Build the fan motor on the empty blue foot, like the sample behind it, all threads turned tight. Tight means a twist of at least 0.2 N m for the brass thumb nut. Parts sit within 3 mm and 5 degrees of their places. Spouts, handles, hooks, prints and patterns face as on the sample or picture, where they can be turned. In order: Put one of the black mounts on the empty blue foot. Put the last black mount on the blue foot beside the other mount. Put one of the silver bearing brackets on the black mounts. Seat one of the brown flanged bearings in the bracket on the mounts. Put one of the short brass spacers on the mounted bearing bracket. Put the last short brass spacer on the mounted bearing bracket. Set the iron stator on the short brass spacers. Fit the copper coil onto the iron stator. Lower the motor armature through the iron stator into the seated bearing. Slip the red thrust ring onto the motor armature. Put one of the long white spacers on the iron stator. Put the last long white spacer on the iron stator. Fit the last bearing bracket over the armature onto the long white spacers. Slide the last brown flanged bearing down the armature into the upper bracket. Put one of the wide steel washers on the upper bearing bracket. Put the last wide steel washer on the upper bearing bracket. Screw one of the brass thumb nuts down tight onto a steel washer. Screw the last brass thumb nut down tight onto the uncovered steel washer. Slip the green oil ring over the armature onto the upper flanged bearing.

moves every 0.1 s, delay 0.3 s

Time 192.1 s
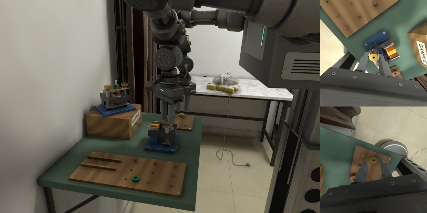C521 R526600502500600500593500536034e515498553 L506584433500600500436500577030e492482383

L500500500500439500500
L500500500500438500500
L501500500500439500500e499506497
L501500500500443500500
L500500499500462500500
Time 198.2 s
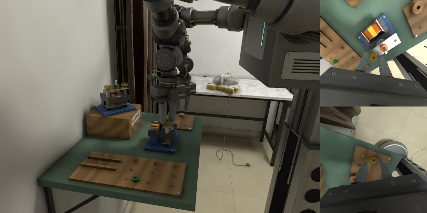C521 R526600502500600500593500536034e515498553 L506584433500600500588500547029e494476386

L500500500500439500500e499506498
L500500500500438500500
L500500500500439500500
L500500500500438500500e499506498
L500500500500439500500
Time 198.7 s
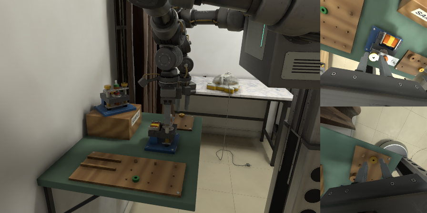C521 R526600502500600500593500536034e515498553 L506584433500600500493500600029e493480384

L501500499500438500500
L501500500500439499500
L500500500500438499500e499507497
L500500500500438500500
L500500500500438500500
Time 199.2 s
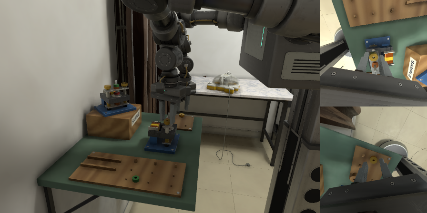C521 R526600502500600500593500536034e515498553 L506584433500600500410500545029e492484382

L501500500500439500500e499507497
L500500500500442500500
L500500500500461500500
L500500500500483500500
hold
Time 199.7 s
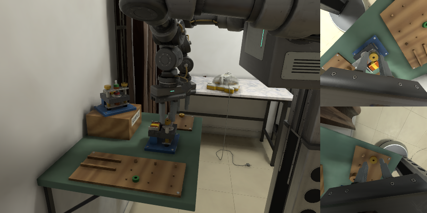C521 R526600502500600500593500536034e515498553 L506584433500600500416500445029e491487381

L500500500500500500484
hold
hold
hold
hold
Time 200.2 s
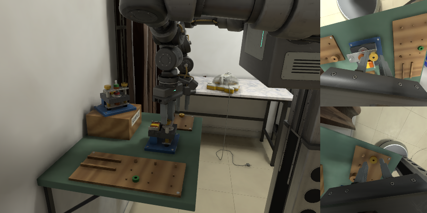C521 R526600502500600500593500536034e515498553 L506584433500600500440500420029e491489380

hold
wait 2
L500500500500504500500
L500500500500523500500
L500500500500545500500e501493503
L500500500500558500500
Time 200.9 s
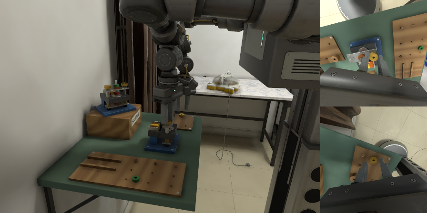C521 R526600502500600500593500536034e515498553 L506584433500600500440500420024e491489380

L500500500500561500500
L500500500500562500500e501492503
L500500500500561500500
L500500500500562500500
L500500500500562500500e501491503
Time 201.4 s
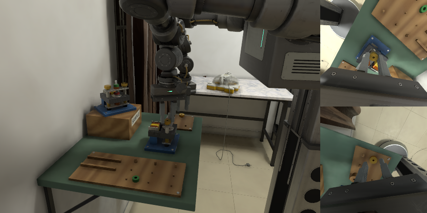C521 R526600502500600500593500536034e515498553 L506584433500600500401500488024e492486381

L500500500500562500500
L500500500500562500500
L500500500500562500500
L500500500500561500500e501492503
L500500500500562500500
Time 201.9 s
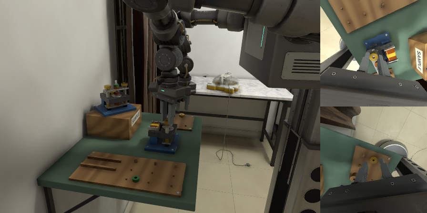C521 R526600502500600500593500536034e515498553 L506584433500600500432500573024e492482383

L500500500500562500500e502491505
L500500500501562500500
L500500500501562500500
L500500500501561500500e502491503
L500500500501562500500
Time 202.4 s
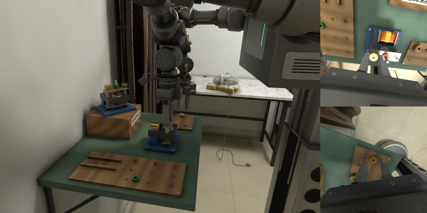C521 R526600502500600500593500536034e515498552 L506584433500600500539500592024e493479385

L500500500500561500500
L500500500500562500500
L500500500500562500500e503491506
L500500500500562500500
L500500500500562500500
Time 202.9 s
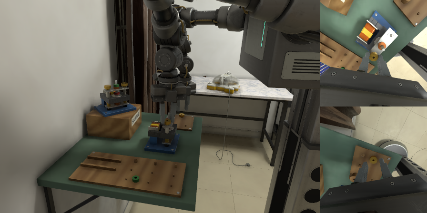C521 R526600502500600500593500536034e515498553 L506584433500600500599500514024e494475387

L500500500500562500500
L500500500500562500500e503492506
L500500500500562500500
L500500500500562500500
L500500500500557500500e503492506
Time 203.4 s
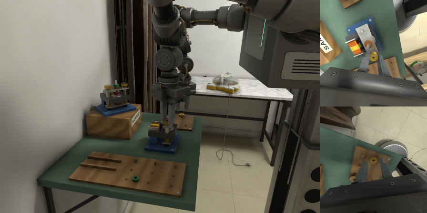C521 R526600502500600500593500536034e515498553 L506584433500600500561500421024e495472389

L500500500500538500500
L500500500500516500500
hold
hold
hold
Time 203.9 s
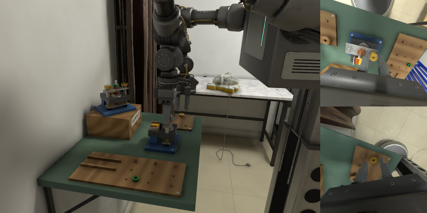C521 R526600502500600500593500536034e515498553 L506584433500600500480500402024e497468393

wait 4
L500500500500479500510
L500500500500457500506
L500500500500444500500
L501501500500443500500e497506495
L501501500500443500500
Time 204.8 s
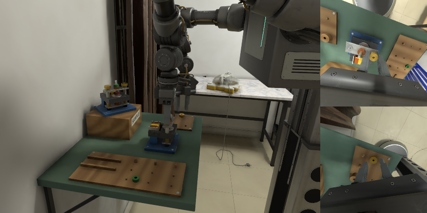C521 R526600502500600500593500536034e515498553 L506584433500600500496500400025e496469392

L500500500500443500500
L500500500500442500500
L500500499500443500500e498506495
L500500500500443500500
L500499500500443500500
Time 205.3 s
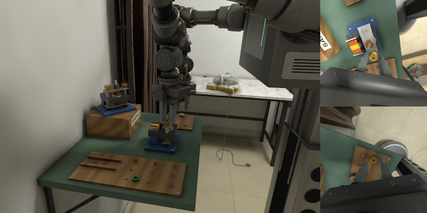C521 R526600502500600500593500536034e515498553 L506584433500600500580500440030e495472389

L501500500500442500500e498506496
L501500500500442500500
L500500500500443500500
L500500500500443500500
L500500499500443500500e499506497
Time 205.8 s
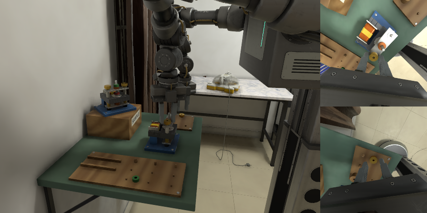C521 R526600502500600500593500536034e515498553 L506584433500600500595500533030e494476387

L500500500500443500500
L500499500500443500500
L500500500500443500500
L500500500499443500500e498506497
L500501500500443499500
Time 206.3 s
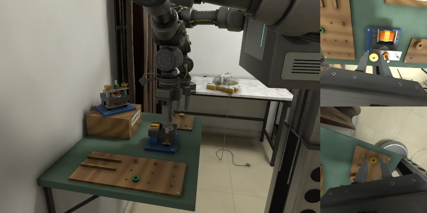C521 R526600502500600500593500536034e515498553 L506584433500600500527500596030e493479385

L500500500500443500500e499504498
L500500500500443500500
L501500500499443500500
L501500500500442500500
L500500500500443500500e499505497
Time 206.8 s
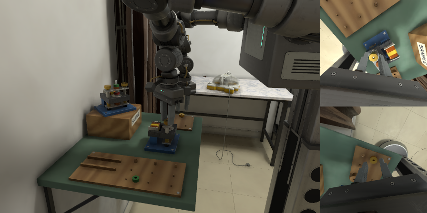C521 R526600502500600500593500536034e515498553 L506584433500600500436500577030e492483383

L500500500500443500500
L500500500500443500500
L501500500500446500500
L500500500500464500500e499502497
L500500500500484500500
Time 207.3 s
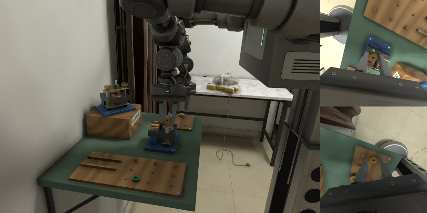C521 R526600502500600500593500536034e515498553 L506584433500600500400500491030e492486382

hold
L500500500500500500484
hold
hold
hold
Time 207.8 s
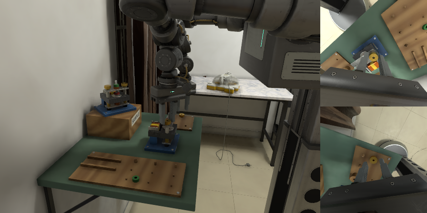C521 R526600502500600500593500536034e515498553 L506585433500600500413500451030e491487381

L500500500500504500500
L500500500500522500500
L500500500500543500500
L500500500500556500500e501493503
L500500499500559500500
L500500499500560500500
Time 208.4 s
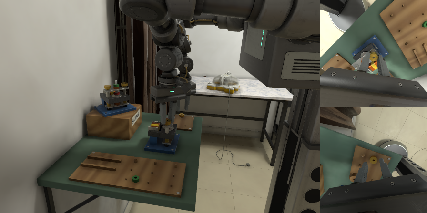C521 R526600502500600500593500536034e515498553 L506585433500600500411500454022e491487381

L500500499500560500500e501492503
L500500499500560500500
L500500500500560500500
L500500500500559500500e502493506
L500500500500560500500
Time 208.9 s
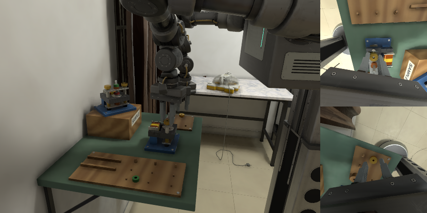C521 R526600502500600500593500536034e515498553 L506585433500600500416500554022e492484382

L500500500500560500500
L500500500500561500500e502491505
L500500500500560500500
L500500500500559500500
L500500500500560500500
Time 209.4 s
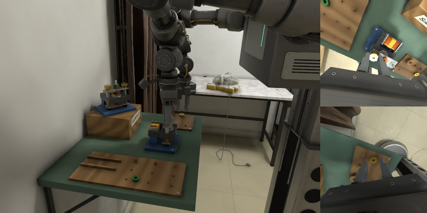C521 R526600502500600500593500536034e515498552 L506585433500600500502500600022e493481384

L500500500501560500500e502492503
L500500500501560500500
L500500500500560500500
L500500500500560500500
L500500500500560500500e503492507
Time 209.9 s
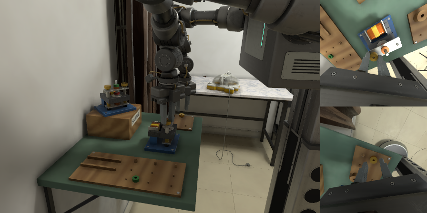C521 R526600502500600500593500536034e515498552 L506585433500600500580500560022e493477386

L500500500500560500500
L500500500500561500500
L500500500500561500500
L500500500500558500500e499501498
L500500500500539500500
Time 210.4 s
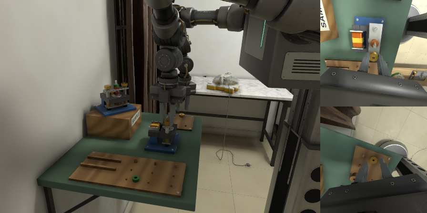C521 R526600502500600500593500536034e515498553 L506585433500600500590500456022e495473389

L500500500500517500500
hold
hold
L500500500500477500510
L500500500500454500507
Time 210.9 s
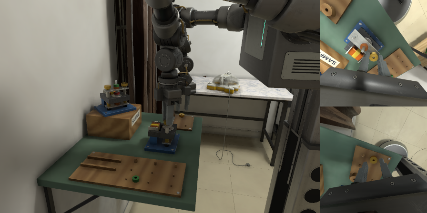C521 R526600502500600500593500536034e515498553 L506585433500600500536500407023e495473389

L500500500500439500500
L500500499500438500500
L501500500500438500500
L501500500500438500500e498506495
L500500500500439500500
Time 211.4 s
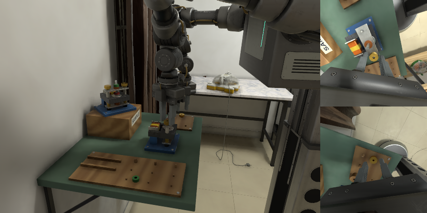C521 R526600502500600500593500536034e515498553 L506585433500600500575500434030e494475388

L500500500500439500500
L500500500500438500500e498507495
L500500500500439500500
L500500500500439500500
L501500500500438500500e499507497
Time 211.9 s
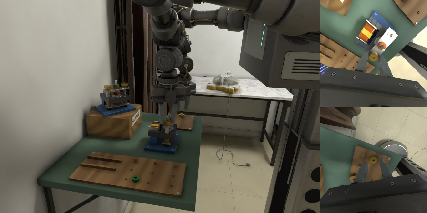C521 R526600502500600500593500536034e515498553 L506585433500600500595500532030e493479385

L500500499499438500500
L500499500500438500500
L500500500500439500500
L500500500500442500500e499506498
L500500500499461500500
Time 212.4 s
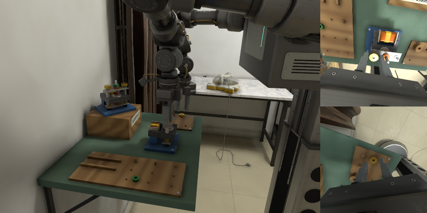C521 R526600502500600500593500536034e515498553 L506585433500600500519500598030e492483383

hold
L501501500500497500500
hold
L500500499500500500484
hold
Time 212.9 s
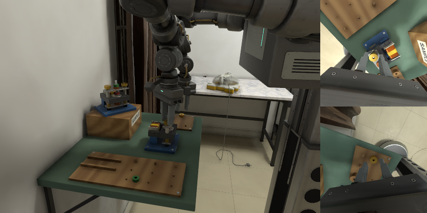C521 R526600502500600500593500536034e515498553 L506585433500600500447500584030e492485382

hold
L501500500
hold
hold
L501498500
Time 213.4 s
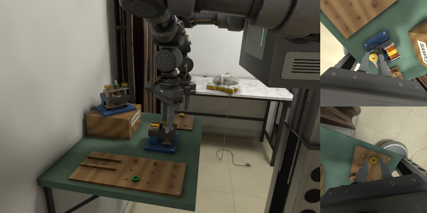C521 R526600502500600500593500536034e515498553 L506585433500600500446500584024e492485382

L501497500500504500500
L501497500500522500500
L501497500500542500500
L501497500500554500500e502491504
L500498500500556500500
L500498500500557500500
L500498500500559500500e501491502
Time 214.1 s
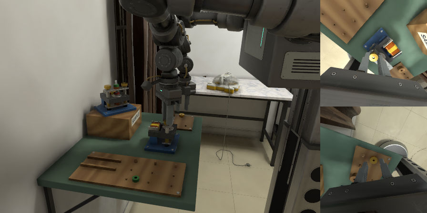C521 R526600502500600500593500536034e515498553 L506585433500600500471500596023e492485382

L500499500500559500500
L500499500500558500500
L500499500500557500500e502492504
L500499500500558500500
L500499499500558500500
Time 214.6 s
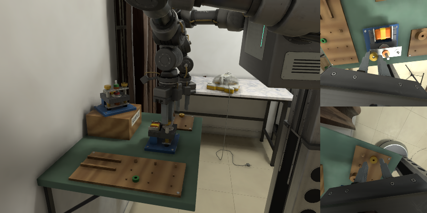C521 R526600502500600500593500536034e515498553 L506584433500600500562500579023e492481384

L500499499500558500500e502492503
L500500499500557500500
L500500500500555500500
L500500500500537500500
hold
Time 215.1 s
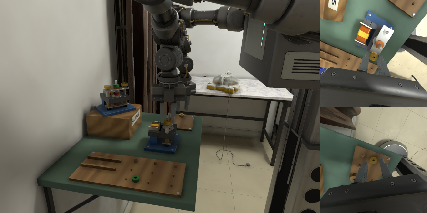C521 R526600502500600500593500536034e515498553 L506584433500600500600500505023e493478386

hold
hold
L500500500500500500510
L500500500500500500509
hold
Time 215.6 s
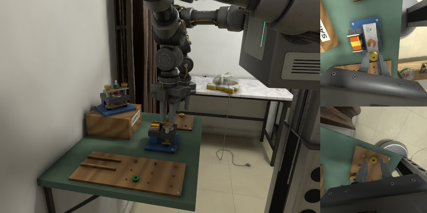C521 R526600502500600500593500536034e515498553 L506584433500600500584500446022e494476387

hold
hold
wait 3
L500494500
L500489499
L499488496500497500500
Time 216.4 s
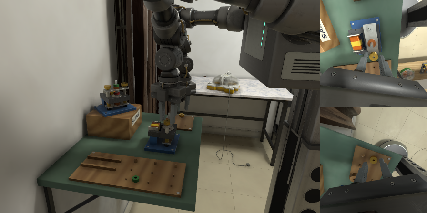C521 R526600502500600500593500536034e515498553 L506584433500600500584500446031e494476387

L497491492500494500497e501490489
L493495485500489500500e501492485
L490498480500485500500
L489503475500482499500
L488506474500481500500
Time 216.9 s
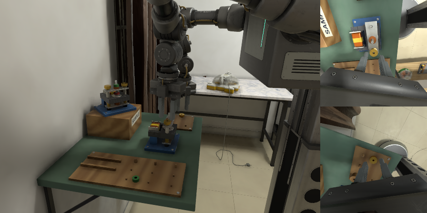C521 R526600502500600500593500536034e515498553 L505580431500600500587500451031e494473384

L487511473500480500500
L487513473500480500500
L487515474500480500500
L487515473500481500500e500521469
L487515473500481500500e501523468
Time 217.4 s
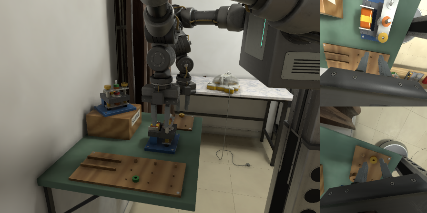C521 R526600502500600500593500536034e515498553 L500582420500600500597500477028e494474372

L487515473500480500500e502520470
L488514474500480500500e503515476
L487515474500480501500e505519472
L487515474500481501500e506522472
L487515473500481500500e507521473
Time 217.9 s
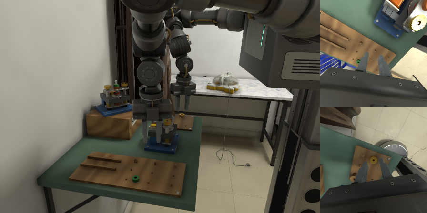C521 R526600502500600500593500536034e515498553 L494589407501600500599499510028e494483358

R499502499 L487514473500480500500
R500508500 L488515474500481500500
R500513500 L489513477500483500500
R501516501 L491511481499486500500
R501514500 L494507487499490500500
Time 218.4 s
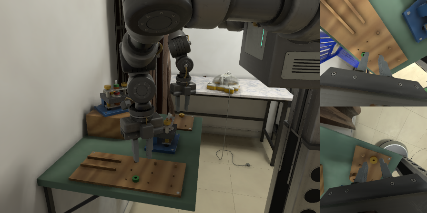C521 R526601502500600500593500536034e515498552 L487597392500600500589499546028e497492345

R500509500 L496504492500493501500
R500504500 L498502496
hold
hold
R500500500500500501482
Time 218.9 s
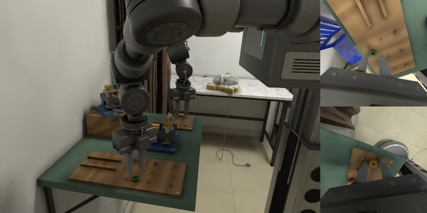C521 R526607502500600500593500536034e515504552 L483602385500600500578500562028e499496339

hold
hold
hold
hold
hold
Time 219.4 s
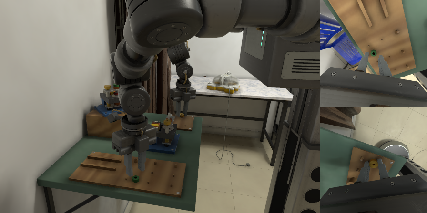C521 R526607502499600500593500536024e515504552 L483602385500600500578500562028e500496338

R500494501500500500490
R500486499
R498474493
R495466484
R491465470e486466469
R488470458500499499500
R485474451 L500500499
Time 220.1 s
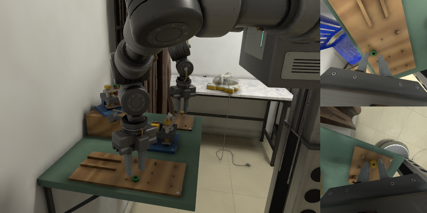C521 R526604502499600500593501536024e514500552 L483602385500600500578500562028e500496338

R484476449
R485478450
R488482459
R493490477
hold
